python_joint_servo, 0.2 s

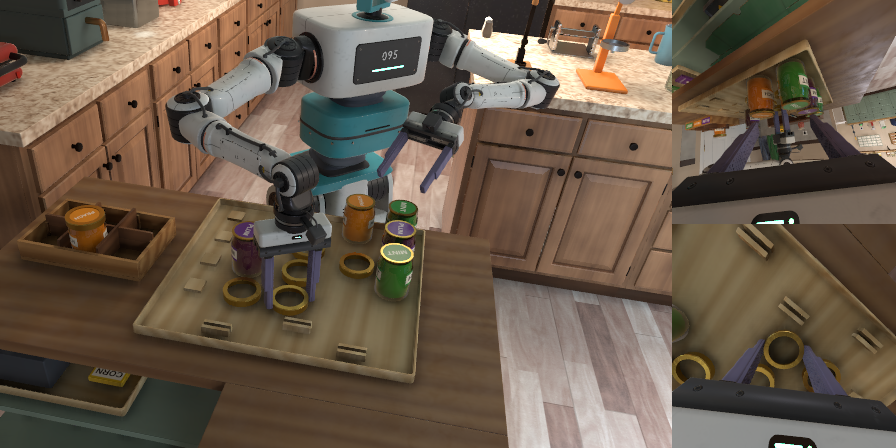R joints 71 68 -70 82 83 -91 -151, 475 -472 923, 0 0 -100, -26 -96 0, 71. L joints 76 31 -86 128 42 -42 41, 385 -132 1045, 30 -83 -47, 94 34 0, 95. Torso joints 389. Base. Camera 1176 -938 1636, -66 52 -54, 58 81 8
right.servo_j([1.244, 1.184, -1.228, 1.437, 1.445, -1.597, -2.644])
right.gripper.move(0.071)
left.servo_j([1.318, 0.533, -1.500, 2.226, 0.735, -0.724, 0.723])
left.gripper.move(0.095)
torso.move(0.389)
base.move(0.000, 0.000, 0.000)

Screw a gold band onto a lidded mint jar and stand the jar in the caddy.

right.servo_j([1.280, 1.185, -1.208, 1.446, 1.452, -1.652, -2.637])
right.gripper.move(0.062)
